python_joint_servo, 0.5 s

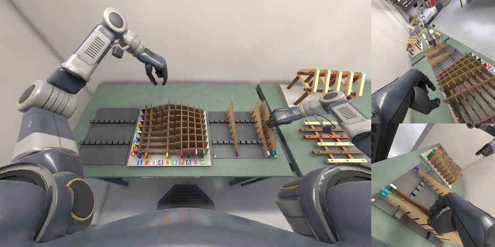R joints 71 78 -99 49 124 -83 -122, 458 -468 92, 18 0 -98, 0 100 0, 1, tips 15 38 124, 23 54 125, 7 54 125, -10 40 60, -21 40 54. L joints 30 86 -67 59 108 -91 -57, 558 117 294, -5 0 -100, -1 100 0, 10, tips 15 -29 124, 15 -64 126, 7 -43 74, -10 -40 66, -22 -39 60. Torso joints 672. Base. Head 0 57. Camera 104 -1 664, 54 0 -84, 0 -100 0
right.servo_j([1.247, 1.353, -1.721, 0.853, 2.166, -1.452, -2.129])
right.gripper.move(0.001)
right.move_thumb(0.015, 0.038, 0.124)
right.move_index(0.023, 0.054, 0.125)
right.move_middle(0.007, 0.054, 0.125)
right.move_ring(-0.010, 0.040, 0.060)
right.move_little(-0.021, 0.040, 0.054)
left.servo_j([0.516, 1.502, -1.173, 1.023, 1.886, -1.584, -1.001])
left.gripper.move(0.010)
left.move_thumb(0.015, -0.029, 0.124)
left.move_index(0.015, -0.064, 0.126)
left.move_middle(0.007, -0.043, 0.074)
left.move_ring(-0.010, -0.040, 0.066)
left.move_little(-0.022, -0.039, 0.060)
torso.move(0.672)
base.move(0.000, 0.000, 0.000)
head.move(0.001, 1.000)

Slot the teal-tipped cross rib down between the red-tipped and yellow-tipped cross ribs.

right.servo_j([1.305, 1.416, -1.643, 0.905, 2.202, -1.522, -2.109])
right.gripper.move(0.000)
right.move_thumb(0.017, 0.057, 0.116)
right.move_index(0.021, 0.046, 0.122)
right.move_middle(0.006, 0.044, 0.120)
right.move_ring(-0.010, 0.042, 0.056)
right.move_little(-0.021, 0.041, 0.052)
left.servo_j([0.517, 1.501, -1.173, 1.026, 1.886, -1.583, -1.000])
left.move_index(0.015, -0.065, 0.126)
left.move_ring(-0.010, -0.040, 0.065)
left.move_little(-0.021, -0.040, 0.059)
